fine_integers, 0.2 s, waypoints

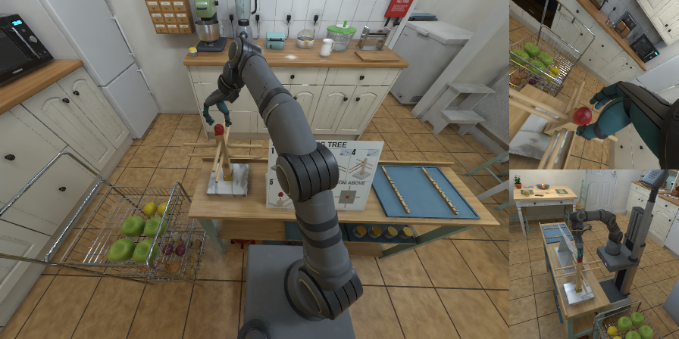R 483 292 344, -5 -5 -100, 27 96 -7, 45, tips 13 11 105, 18 68 106, 3 69 105. Base. Camera 16 162 686, 62 2 -78, 3 -100 0
48300,29223,34441,-4248,-30667,946,4514,1307,1073,10487,1825,6842,10565,345,6853,10524,0,0,0

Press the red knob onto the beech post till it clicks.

45349,25494,37875,-5101,-30839,459,4597,1319,1023,10485,1822,6883,10565,349,6896,10504,0,1,0
